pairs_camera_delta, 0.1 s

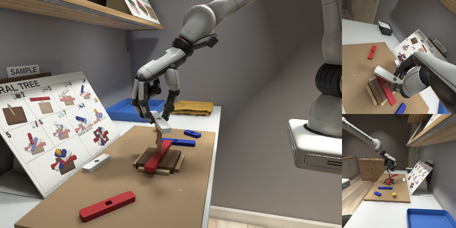R -39 3 664, 0 96 28, -96 7 -25, 21, tips 21 44 176, 34 86 178, 10 87 177, -14 61 80, -31 59 72. Base. Camera 354, 0 -96 -28

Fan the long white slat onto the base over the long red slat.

position x=+0 y=+0 z=+0 rotation rx=-0.2 ry=+0.0 rz=-0.3 grip=-14 thumb thumb_x=+4 thumb_y=+37 thumb_z=-15 index index_x=-4 index_y=-21 index_z=-7 middle middle_x=-1 middle_y=-17 middle_z=-8 ring ring_x=+0 ring_y=+0 ring_z=+0 little little_x=+1 little_y=+0 little_z=+0 | base forward=+0 left=+0 turn_left=+0.0
